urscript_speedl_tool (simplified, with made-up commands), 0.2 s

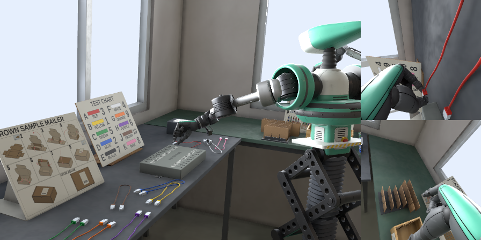R 762 274 2473, -14 99 -3, -44 -4 90, 72, tips 15 -12 123, 15 106 124, 6 44 75, -10 40 66, -21 39 60. L 16 589 2217, -45 60 -66, 85 7 -52, 1, tips 15 -35 125, 16 -59 126, 7 -45 65, -10 -42 57, -22 -41 52. Base. Camera 635, 1 21 98, 100 -6 0

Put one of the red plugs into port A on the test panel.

right: speedl(in_tool([0.000, 0.000, 0.000, 0.00, 0.00, 0.00]), a=5)
right: rq_move(64)
right: set_thumb([0.000, 0.000, 0.000])
right: set_index([0.000, 0.000, 0.000])
right: set_middle([0.000, 0.000, 0.000])
right: set_ring([0.000, 0.000, 0.000])
right: set_little([0.000, 0.000, 0.000])
left: speedl(in_tool([-0.161, -0.023, -0.165, 0.25, 0.02, 0.18]), a=5)
left: rq_move(255)
left: set_thumb([0.000, 0.000, 0.000])
left: set_index([0.000, 0.000, 0.000])
left: set_middle([0.000, 0.000, 0.000])
left: set_ring([0.000, 0.000, 0.000])
left: set_little([0.000, 0.000, 0.000])
set_base([0.000, 0.000, 0.00])
